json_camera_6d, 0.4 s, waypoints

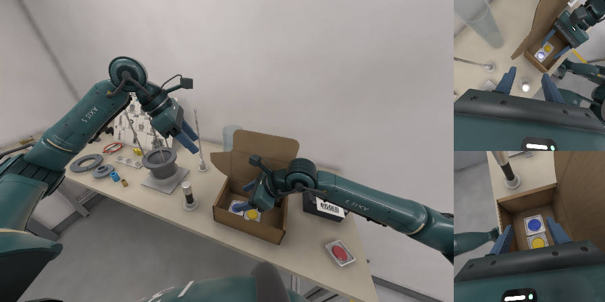R 51 151 487, -56 46 68, 40 -57 72, 68. L -95 -24 432, 49 64 59, 17 59 -79, 53. Base. Head 13 37. Camera 512, 0 -80 -60
{"right": {"position": [0.051, 0.151, 0.487], "rotation": [-0.725, -0.675, -0.140, 0.396, -0.575, 0.716], "gripper": 0.068}, "left": {"position": [-0.095, -0.024, 0.432], "rotation": [0.853, -0.487, -0.188, 0.167, 0.595, -0.786], "gripper": 0.053}, "base": [0.000, 0.000, 0.000], "head": [0.219, 0.649]}

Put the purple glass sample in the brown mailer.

{"right": {"position": [0.147, 0.083, 0.381], "rotation": [-0.671, -0.741, 0.022, 0.617, -0.542, 0.571], "gripper": 0.068}, "left": {"position": [-0.095, -0.024, 0.432], "rotation": [0.853, -0.487, -0.188, 0.167, 0.595, -0.786], "gripper": 0.053}, "base": [0.000, 0.000, 0.000], "head": [0.217, 0.649]}
